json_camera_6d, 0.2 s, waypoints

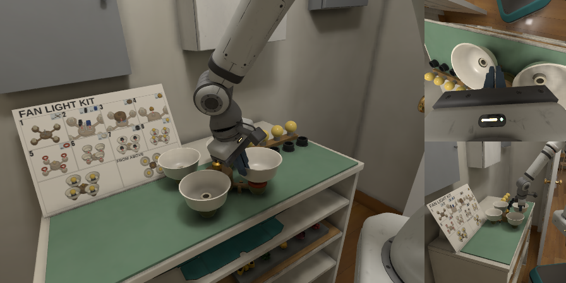R 77 68 596, 33 72 61, -64 64 -41, 3. Base. Camera 429, -7 -90 -43
{"arm": {"position": [0.077, 0.068, 0.596], "rotation": [0.689, 0.253, -0.680, -0.645, 0.643, -0.414], "gripper": 0.003}, "base": [0.000, 0.000, 0.000]}

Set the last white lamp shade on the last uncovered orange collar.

{"arm": {"position": [0.078, 0.075, 0.600], "rotation": [0.688, 0.253, -0.680, -0.645, 0.643, -0.413], "gripper": 0.000}, "base": [0.000, 0.000, 0.000]}
